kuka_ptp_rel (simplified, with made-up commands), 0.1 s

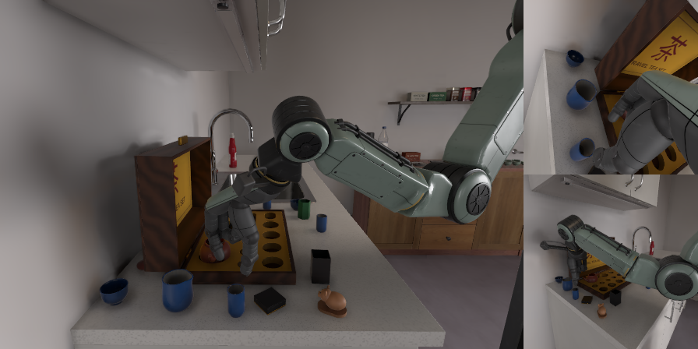R joints -23 29 88 -33 -97 53, 694 151 99, 0 0 -100, 77 -64 0, 30, tips 19 22 149, 20 89 150, 8 52 90, -13 48 80. Torso joints 737. Base. Camera 628 582 354, 3 -97 -23, -100 -3 0

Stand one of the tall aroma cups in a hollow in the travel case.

PTP_REL {A1 -0.33, A2 -0.21, A3 -0.73, A4 -0.15, A5 0.70, A6 0.20}
GRIP(29.6)
